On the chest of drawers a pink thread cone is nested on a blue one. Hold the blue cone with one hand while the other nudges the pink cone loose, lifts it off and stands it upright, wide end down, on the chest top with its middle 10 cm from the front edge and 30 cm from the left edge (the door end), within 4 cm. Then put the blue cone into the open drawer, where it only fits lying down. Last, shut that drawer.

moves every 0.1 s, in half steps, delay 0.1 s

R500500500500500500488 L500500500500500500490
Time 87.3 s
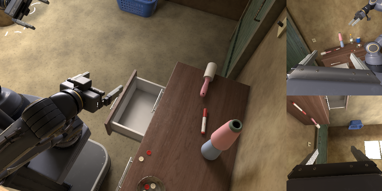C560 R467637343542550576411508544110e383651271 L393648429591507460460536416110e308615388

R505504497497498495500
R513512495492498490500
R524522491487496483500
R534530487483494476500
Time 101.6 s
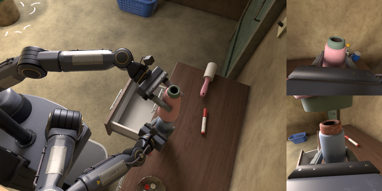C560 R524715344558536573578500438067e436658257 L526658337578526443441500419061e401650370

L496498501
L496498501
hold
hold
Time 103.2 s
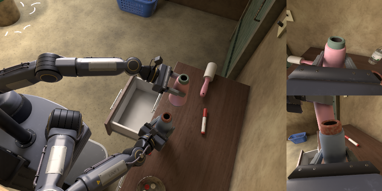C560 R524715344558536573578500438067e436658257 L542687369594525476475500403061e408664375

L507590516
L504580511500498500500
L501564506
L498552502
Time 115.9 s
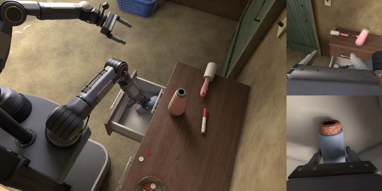C560 R511830425537591519455500589085e466703404 L479696455589541480479500402110e367641425

hold
hold
R498472500
R496444501
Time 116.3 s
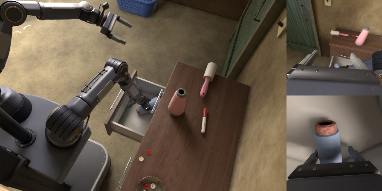C560 R511830424537591519455500589094e466703404 L479696455589541480479500402110e367641425

R492416507500504500500
R486398509500508502500
R478392516499510504500
R469392522499514504500
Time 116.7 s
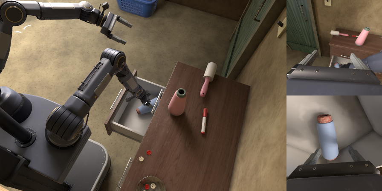C560 R509812426537591518458500591094e464687405 L479696455589541480479500402110e367641425

R454402525499522506500
R440412530499528506500
R425422535501532506500
R413440534501536504500
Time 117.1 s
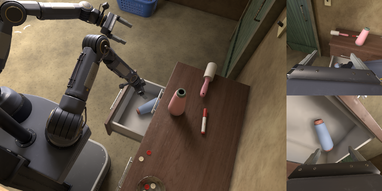C560 R499792432536593512473498596094e447670409 L479696455589541480479500402110e367641425

R404462528500538500500
R397482523500538498500
R395504512501536494500
R398522500500536490500
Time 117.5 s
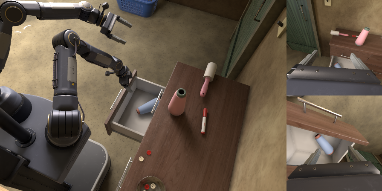C560 R478785438537593503500497600094e416669412 L479696455589541480479500402110e367641425

R402540489497532487500
R412554479495528485500
R432568467493522484500
R455572462493516486500
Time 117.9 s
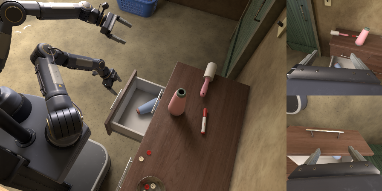C560 R458795436546589491522498597094e387687408 L479696455589541480479500402110e367641425

R488568463496510489500
R515552468497504493500
R534530475
R542510478
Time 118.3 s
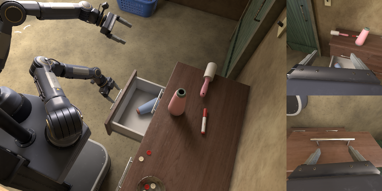C560 R457808429551585485528500596094e380704404 L479696455589541480479500402110e367641425

R545500479
R550498478
R565498473
R577498468
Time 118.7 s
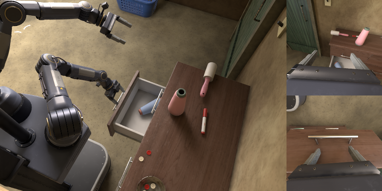C560 R467808424551585485529500596094e386704408 L479696455589541480479500402110e367641425

R586498463
R592498461
R595498459
R595498459
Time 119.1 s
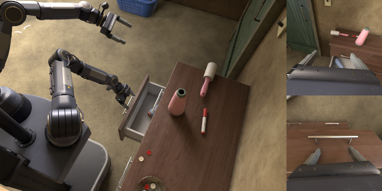C560 R484809417551585485529500596094e401701413 L479696455589541480479500402110e367641425

R595496459
R593496459
R590496460
R586498463
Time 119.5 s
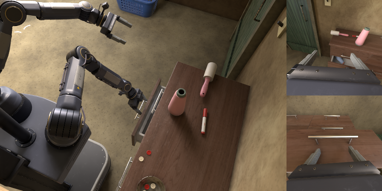C560 R504809409551585485529500596093e422698416 L479696455589541480479500402110e367641425

R574498469
R561498474
R545496481
R532496486
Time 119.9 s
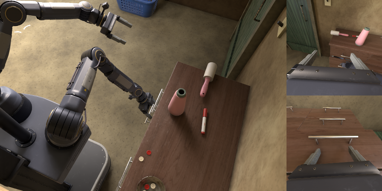C560 R519809402551585485529500596094e439697415 L479696455589541480479500402110e367641425

R516496491
hold
R498498500
hold
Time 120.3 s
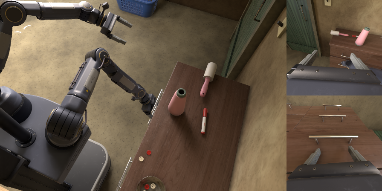C560 R522808401551585485528500596094e444697414 L479696455589541480479500402110e367641425

hold
R500498500
R505498497
R508498493
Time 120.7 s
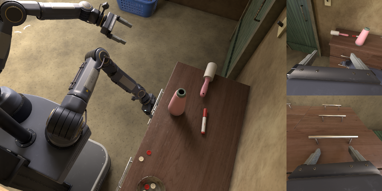C560 R522808401551585485528500596094e444697414 L479696455589541480479500402110e367641425

R510498494
R509500496
R509498496
R510498494
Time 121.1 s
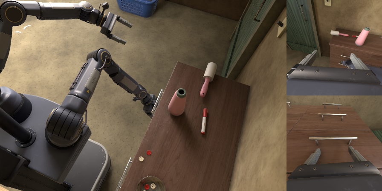C560 R524809400551585485528500596094e446697413 L479696455589541480479500402110e367641425

R510498494
R510498494
R511498494
R498498500500500500500
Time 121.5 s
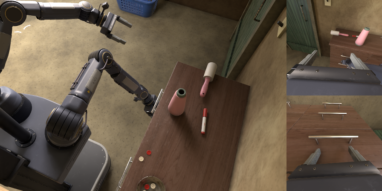C560 R525808400550585485529500596094e448697412 L479696455589541480479500402110e367641425

R498498500
L498498498
hold
L496498499
hold
R498498500500500498516
